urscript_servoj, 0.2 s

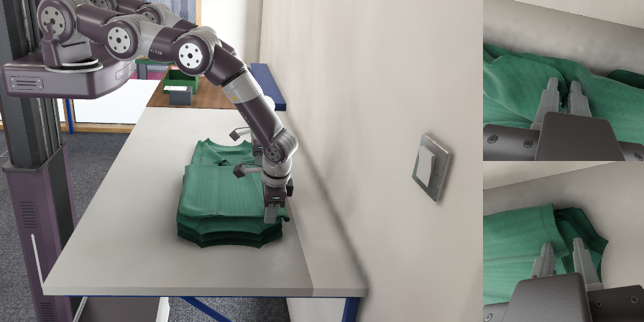R joints 19 100 -16 57 21 46 -34, 549 -295 73, 0 28 -96, -1 -96 -28, 27. L joints -18 100 -3 42 -10 43 25, 551 55 36, 1 12 -99, 0 -99 -12, 16. Torso joints 899. Base. Camera 406 -1199 632, 6 91 -41, 100 -5 5
servoj([0.3287, 1.7429, -0.2771, 0.9928, 0.3655, 0.8114, -0.5915]) # right
rq_move(183) # right
servoj([-0.3161, 1.7411, -0.0456, 0.7324, -0.1724, 0.7519, 0.4416]) # left
rq_move(211) # left
set_torso([0.899])
set_base([0.000, 0.000, 0.0000])

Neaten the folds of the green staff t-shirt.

servoj([0.3228, 1.7264, -0.2712, 1.0255, 0.3841, 0.7862, -0.6068]) # right
rq_move(199) # right
servoj([-0.3152, 1.7516, -0.0481, 0.7226, -0.1723, 0.7539, 0.4401]) # left
set_base([0.000, 0.000, 0.0004])
